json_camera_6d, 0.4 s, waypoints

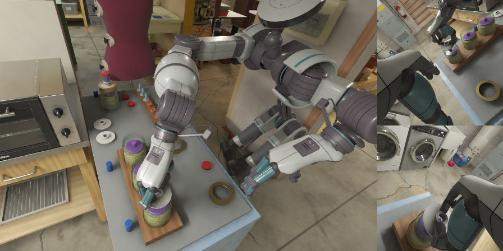R -91 194 559, -11 76 64, -47 53 -71, 12, tips 24 35 133, 26 80 135, 9 55 81. L 216 148 515, -11 76 65, 96 -10 27, 119, tips 22 14 152, 30 -130 154, 6 -130 154. Camera 673, 11 -76 -64
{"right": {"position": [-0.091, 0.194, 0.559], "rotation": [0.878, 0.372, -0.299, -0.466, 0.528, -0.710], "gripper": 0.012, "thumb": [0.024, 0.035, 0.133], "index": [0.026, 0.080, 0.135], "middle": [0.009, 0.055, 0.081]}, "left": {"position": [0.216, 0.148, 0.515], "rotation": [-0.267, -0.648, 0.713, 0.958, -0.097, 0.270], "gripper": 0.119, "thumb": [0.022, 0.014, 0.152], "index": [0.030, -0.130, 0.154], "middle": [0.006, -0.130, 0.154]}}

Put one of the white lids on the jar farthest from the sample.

{"right": {"position": [-0.093, 0.205, 0.569], "rotation": [0.877, 0.379, -0.294, -0.467, 0.533, -0.706], "gripper": 0.000, "thumb": [0.024, 0.037, 0.132], "index": [0.027, 0.076, 0.133], "middle": [0.009, 0.055, 0.082]}, "left": {"position": [0.215, 0.147, 0.514], "rotation": [-0.267, -0.647, 0.714, 0.957, -0.093, 0.274], "gripper": 0.119, "thumb": [0.022, 0.014, 0.152], "index": [0.030, -0.130, 0.154], "middle": [0.006, -0.130, 0.154]}}
